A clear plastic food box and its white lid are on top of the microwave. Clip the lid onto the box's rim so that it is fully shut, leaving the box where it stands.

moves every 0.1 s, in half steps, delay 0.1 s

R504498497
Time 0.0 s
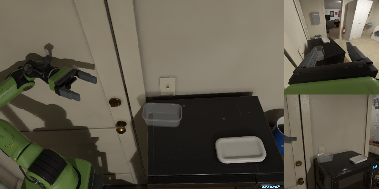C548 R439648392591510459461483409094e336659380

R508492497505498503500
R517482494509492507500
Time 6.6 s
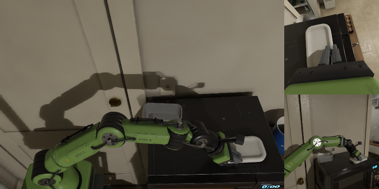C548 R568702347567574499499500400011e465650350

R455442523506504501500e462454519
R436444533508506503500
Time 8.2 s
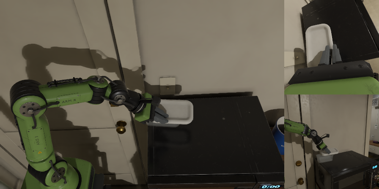C548 R504685381564577505488516402011e411616355

R472506514
R487502508
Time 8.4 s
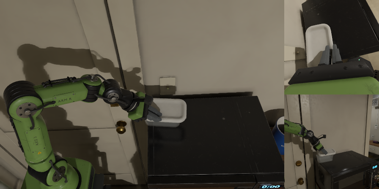C548 R499686383564577505487516402011e409615354

hold
hold
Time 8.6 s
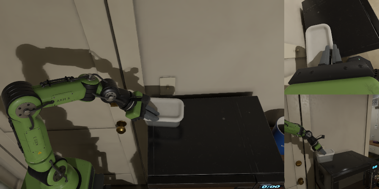C548 R497686384564577505487516402011e408615353

hold
hold
hold
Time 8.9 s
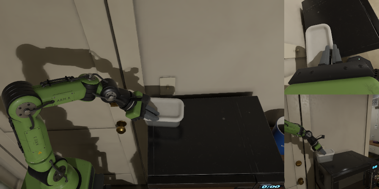C548 R498686385564577505487516402011e408615354

R500500498
hold
hold
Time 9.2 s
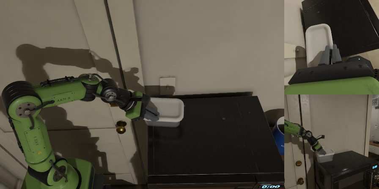C548 R498687385564577505487516402011e409615354

R502498500
hold
hold
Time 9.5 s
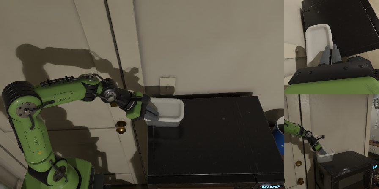C548 R498687385564577505487516402011e409615354

R500504498502500500500
R500512498
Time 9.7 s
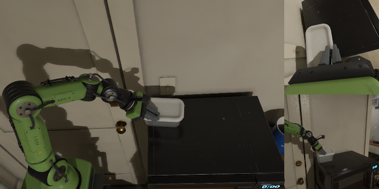C548 R498687385564577505487516402011e409615354

R498514498
R496512499
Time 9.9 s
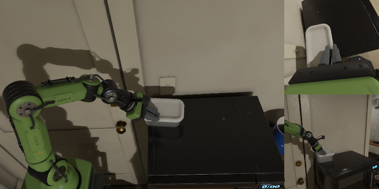C548 R498688385564577505487517402011e409615354

R494506503
R493502505
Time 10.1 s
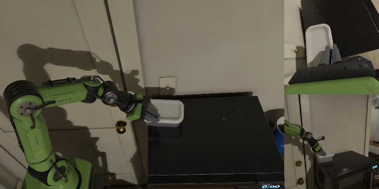C548 R498689385564577505487517402011e409616354

R497500508
R501498508
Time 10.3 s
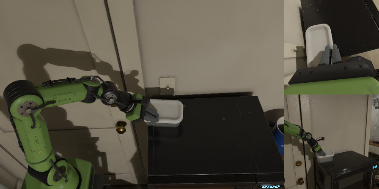C548 R497690385564577505487517402011e409616355

R503498508498500500500
R501498506496500501500
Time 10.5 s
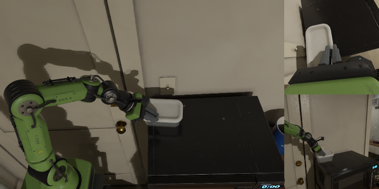C548 R497690386564577505487517402011e409616355

R501500506488500502500
R501500504482500503500
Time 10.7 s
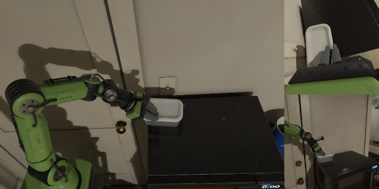C548 R497690387563577504487515402011e410616356

R501500504480500503500
R500502502480500503500
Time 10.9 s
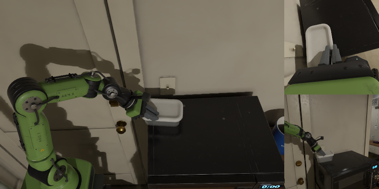C548 R497690388563578499487509401011e410617359

R500504500
R500504498496500501500
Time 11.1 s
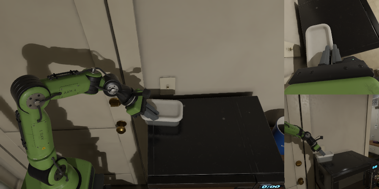C548 R497690388562578493487502401011e411618362

hold
hold
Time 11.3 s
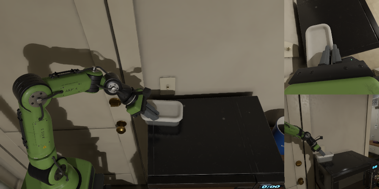C548 R497691388562578492487500401011e411618363

hold
hold
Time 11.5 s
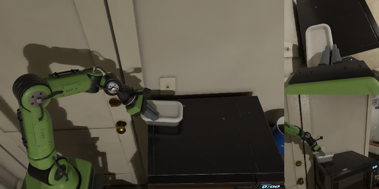C548 R497691388562578492487500401011e411618363

R500498498500500500515
hold
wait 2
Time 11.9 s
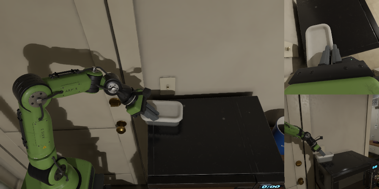C548 R497691388562578492487500401013e411618363

hold
hold
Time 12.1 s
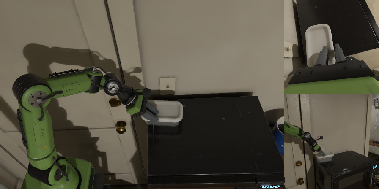C548 R497691388562578492487500401026e411618363

R502494498
R502486502
R510478511500502500500
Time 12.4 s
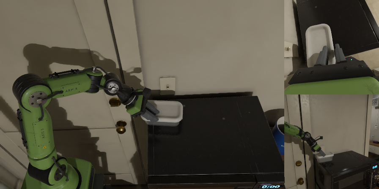C548 R497691388562578492487500401026e411618363

R522476525
R531486534
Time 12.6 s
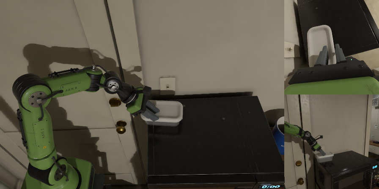C548 R498689389562578492487500401026e412618364

R536500537
R529510532502500500500
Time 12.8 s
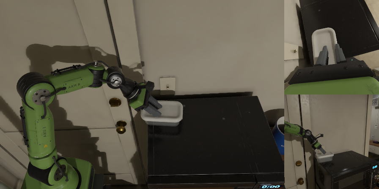C548 R501687393562578491486499401026e414620367

R517516518
R507516505
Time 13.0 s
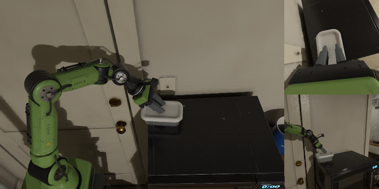C548 R505688397561578491486500401026e416622371

R500514500
R500512498
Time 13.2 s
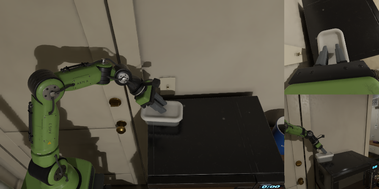C548 R506691398562578492486500401026e417623373

R500512498
R500516498500500500500
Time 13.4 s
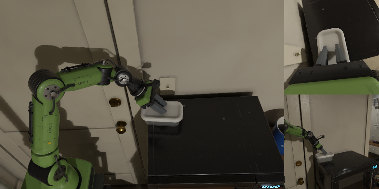C548 R505691398562578492486500401026e417623373

R500520498
R500520498
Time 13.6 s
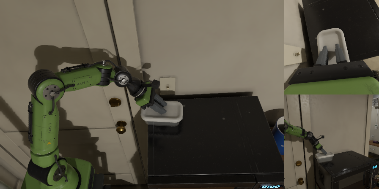C548 R505692398563577492486501401026e417623373

hold
hold
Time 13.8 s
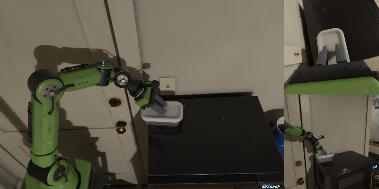C548 R505692398563577492486501401026e417623373

R498502498
R496480499499500504540
R488446500500500502540
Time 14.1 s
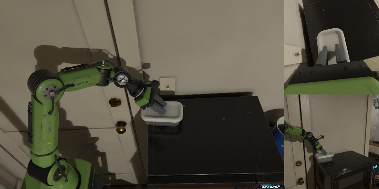C548 R505692398563577492486500401026e417623373

R474414500500502500540
R454408502500502500540
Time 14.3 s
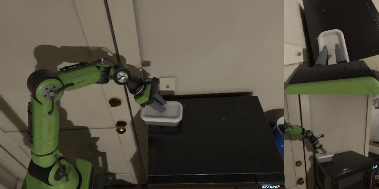C548 R505687398562578491486500401027e416622372

R442418506500500502540
R444436506500500502538
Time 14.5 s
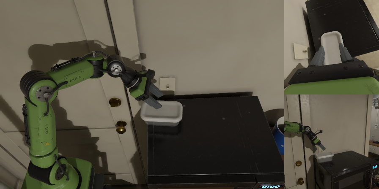C548 R500678399562578491486500401056e412620369

R454454504500500500500
R472476502
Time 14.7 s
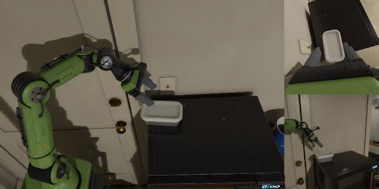C548 R494670400562578492486500401081e408619367

hold
hold
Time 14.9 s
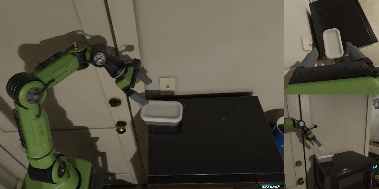C548 R490668400562578492486500401094e407618366

hold
R502498498
